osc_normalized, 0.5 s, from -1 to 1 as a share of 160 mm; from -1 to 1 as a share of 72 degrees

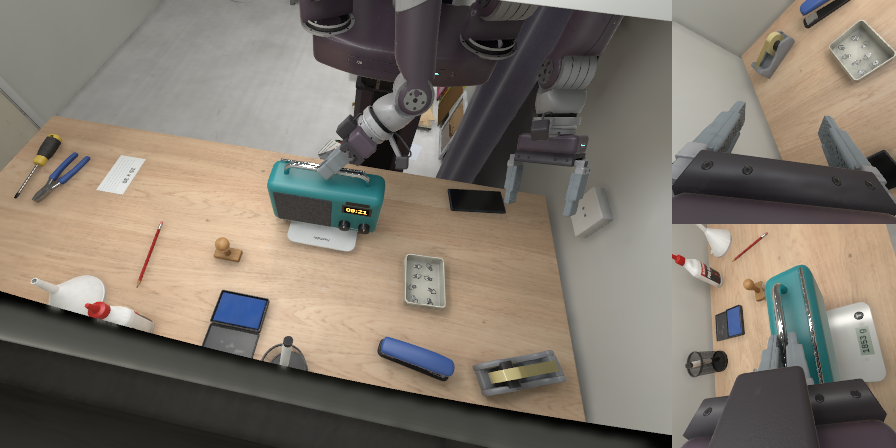R 423 -116 194, 28 -62 -73, -94 -1 -35, 12. L 447 294 228, 65 14 -75, -51 -65 -56, 94. Camera 852 -29 711, -50 -7 -86, -19 98 3

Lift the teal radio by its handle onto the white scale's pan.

[0.004, -0.001, 0.021, 0.001, -0.001, 0.000, 0.99, 0.004, 0.000, -0.002, 0.000, 0.000, 0.000, -1.00]
